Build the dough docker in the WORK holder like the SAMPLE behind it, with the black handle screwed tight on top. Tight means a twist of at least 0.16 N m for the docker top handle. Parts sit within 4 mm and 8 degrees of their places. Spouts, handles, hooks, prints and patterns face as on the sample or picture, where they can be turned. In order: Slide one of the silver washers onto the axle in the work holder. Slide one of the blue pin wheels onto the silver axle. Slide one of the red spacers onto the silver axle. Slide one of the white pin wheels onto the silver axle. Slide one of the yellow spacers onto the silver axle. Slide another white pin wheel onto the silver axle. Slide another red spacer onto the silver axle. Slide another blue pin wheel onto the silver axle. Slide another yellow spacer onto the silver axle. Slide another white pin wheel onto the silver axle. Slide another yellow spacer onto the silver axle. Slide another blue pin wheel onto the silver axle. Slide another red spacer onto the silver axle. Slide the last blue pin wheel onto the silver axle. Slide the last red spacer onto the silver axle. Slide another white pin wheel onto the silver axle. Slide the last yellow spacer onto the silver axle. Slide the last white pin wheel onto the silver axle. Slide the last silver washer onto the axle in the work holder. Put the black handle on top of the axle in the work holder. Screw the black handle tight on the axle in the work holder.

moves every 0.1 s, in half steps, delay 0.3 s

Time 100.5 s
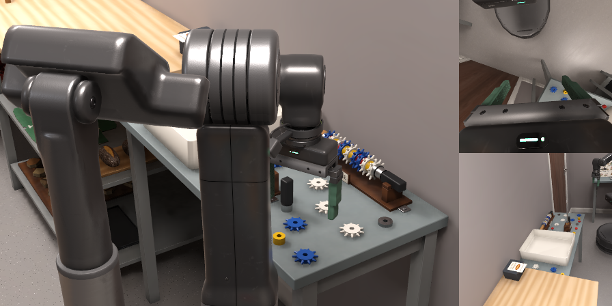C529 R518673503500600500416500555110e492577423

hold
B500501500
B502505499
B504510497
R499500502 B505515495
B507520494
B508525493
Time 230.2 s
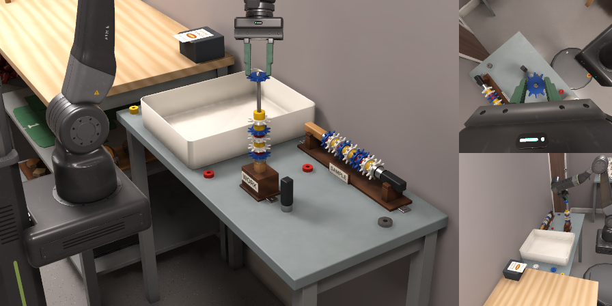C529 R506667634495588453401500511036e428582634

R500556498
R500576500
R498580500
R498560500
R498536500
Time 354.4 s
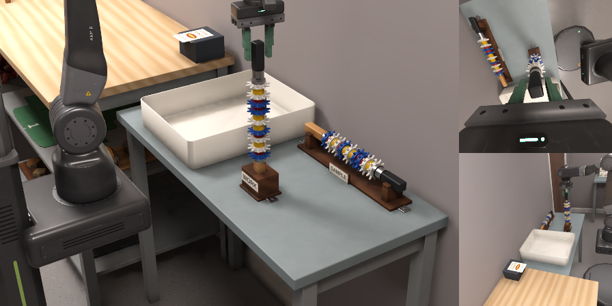C529 R507657635499600500412499452040e417578625

hold
hold
hold
hold
hold
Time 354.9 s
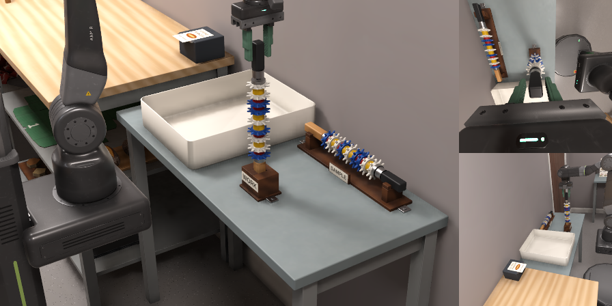C529 R506657635499600500413499451024e417578625

R500498500500508500500
R500500500500544500500
R498500500500582498500
R498500500500598498500
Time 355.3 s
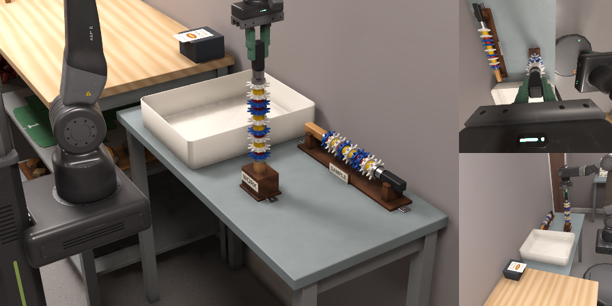C529 R507657635499600500412499453024e417578625

R500500500500602500500
R500500500498604500500
R498500500498604500500
R498500499498602500500
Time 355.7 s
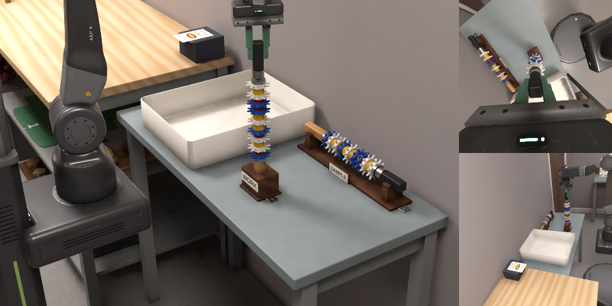C529 R506657635500600500400500510024e417578625

R498500499498602500500
R498500499498604500500
R498500499498604500500
R498500500498602500500
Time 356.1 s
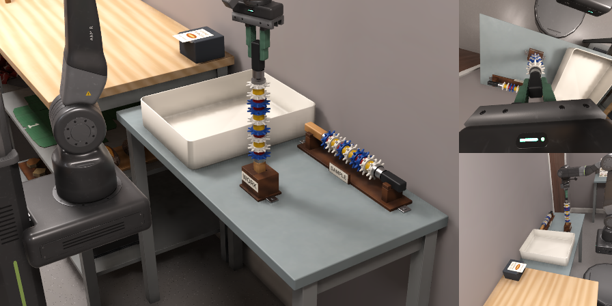C529 R507657635500600500437500577024e417578624

R498500500498602500500
R498500500498602500500
R500500498498602500500
R500500498500604500500
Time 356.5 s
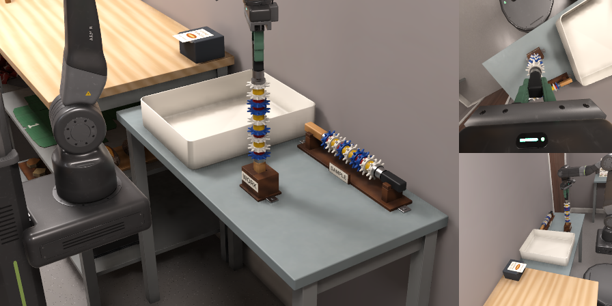C529 R507657635500600500520500598024e417578624

R498500499500604500500
R498500500498602500500
R498500500498598500500
R498500500500574500500
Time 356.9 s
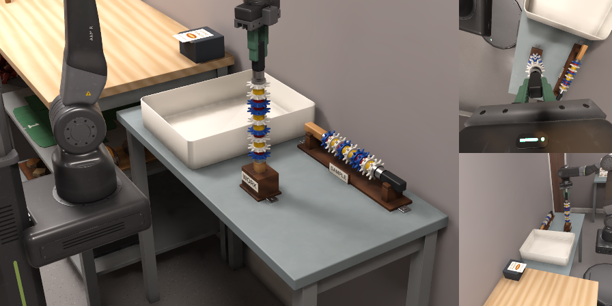C529 R507657635500600500578500563024e417578624

R498500499500548500500
R498500500500536500500
R498500500500534500500
R498500500500534500500
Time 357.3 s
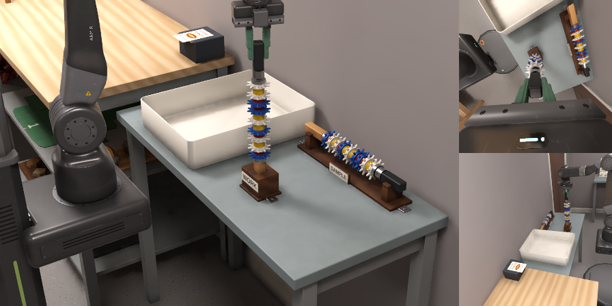C529 R507657635500600500600500505024e417578624

R500500500500538502500
R500500500500562500500
R498500500500588500500
R498500500500600500500
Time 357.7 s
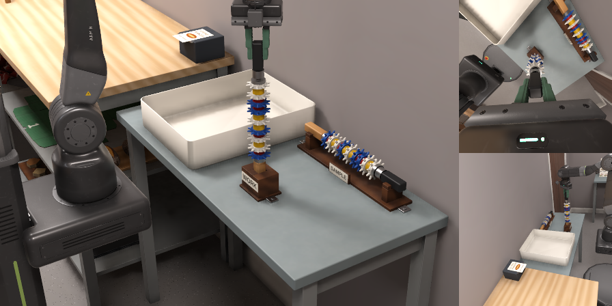C529 R507657635500600500598500478024e417578624

R498500500500596500500
R498500500500560500500
hold
R498500500500504500500
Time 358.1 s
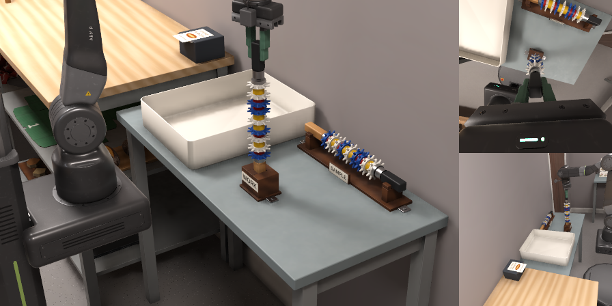C529 R507657635500600500557500418024e417578625

hold
hold
R500500500500500502516
hold
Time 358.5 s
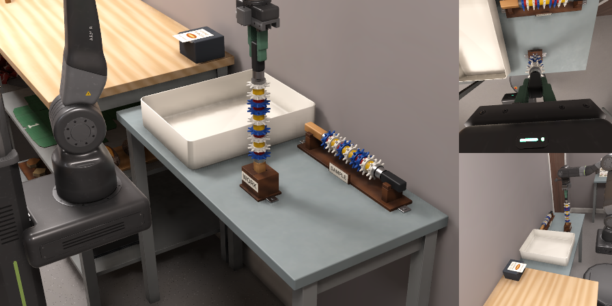C529 R506657635500600500549500413024e417578624

hold
hold
hold
hold
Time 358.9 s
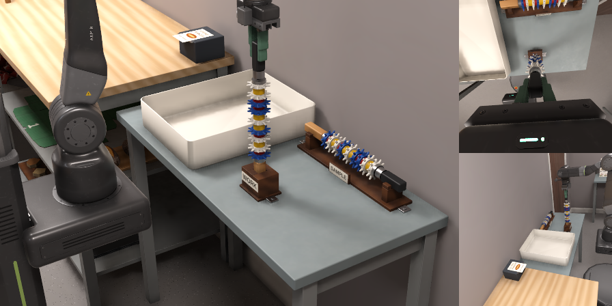C529 R507657635500600500549500413024e417578625

R498498499500492500500
R498498499500456500500
R498498500500418500500
R498500500500400500500
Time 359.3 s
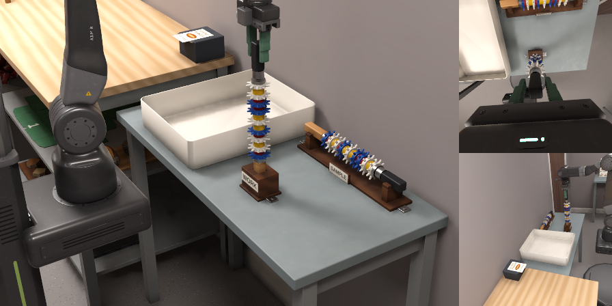C529 R507657635499600500550500413040e417578625

R498500500500398500500
R498500500502398500500
R500498500502396500500
R500498500500396500500
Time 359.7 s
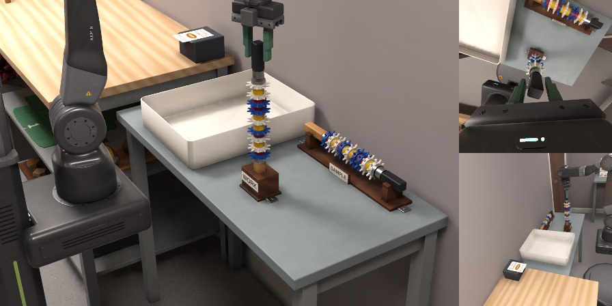C529 R507657635499600499591500458040e417578625

R498500500500398500500
R498500500500398500500
R498498499500398500500
R498498500500396502500
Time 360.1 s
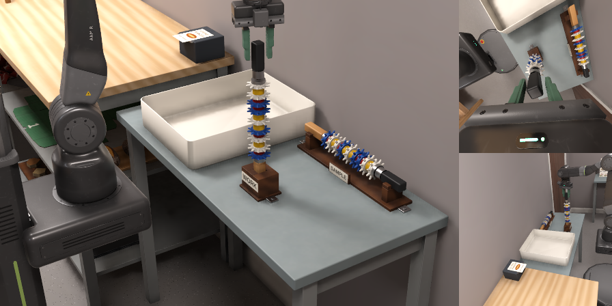C529 R507657635500600500590500543040e417578625

R498500500500396502500
R500500500500398500500
R500500498500398500500
R498500499500398500500
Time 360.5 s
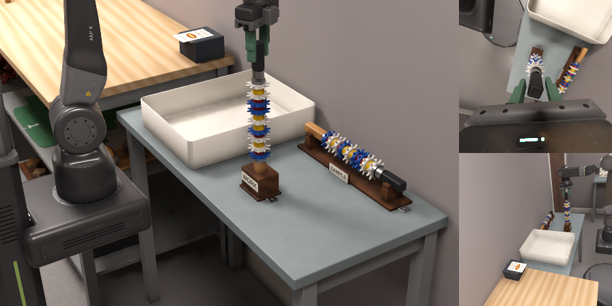C529 R507657635499600500542501591040e417578625

R498500500500398500500
R498498500500396500500
R498498500500396500500
R498498500500398500500
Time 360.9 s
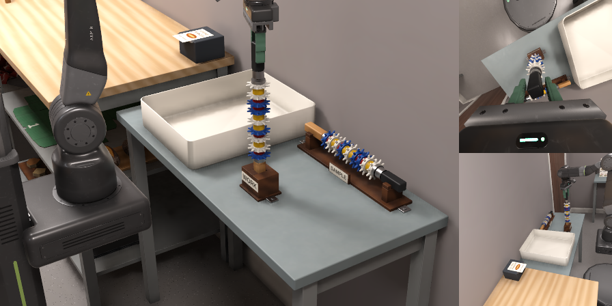C529 R507657635500600499457500590040e417578625

R500500500500398502500
R500500500500398502500
R498500500500398500500
R498498500502396500500
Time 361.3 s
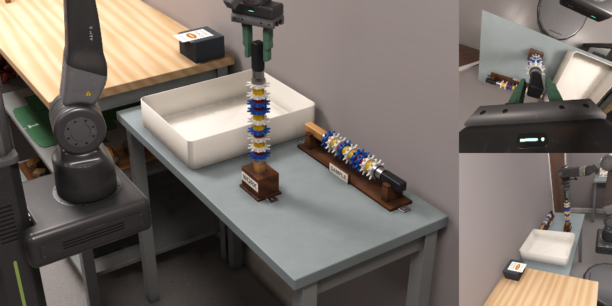C529 R507657635499600499406500533040e417578625

R498498499502404500500
R500500498500440500500
R498500500
hold
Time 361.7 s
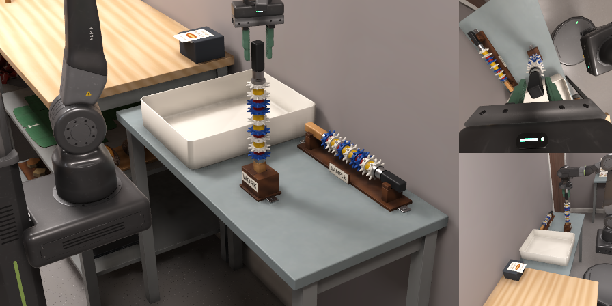C529 R507657635499600500409499459040e417578625

R498498500500500500474
hold
hold
hold
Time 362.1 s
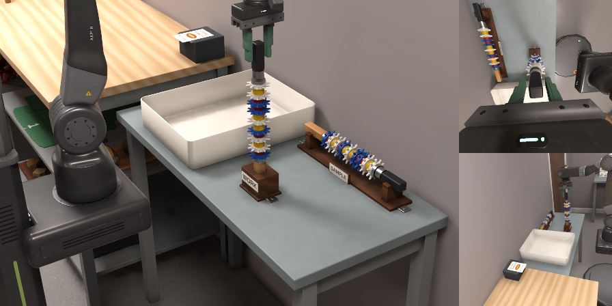C529 R507657635499600500413499450040e417578625

R498500500500508500500
R498500500500544500500
R498500500500582500500
R500500498500600500500
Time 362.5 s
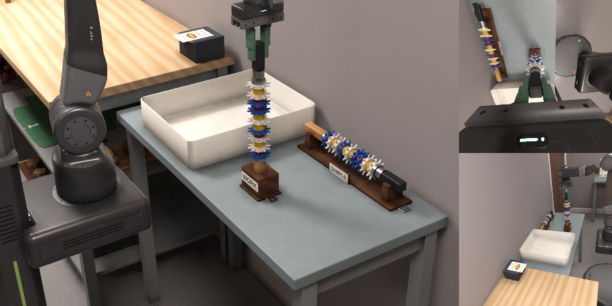C529 R507657635499600500413499451024e417578625

R500500498500604500500
R498500500498602500500
R498500500498602500500
R498500500498604500500
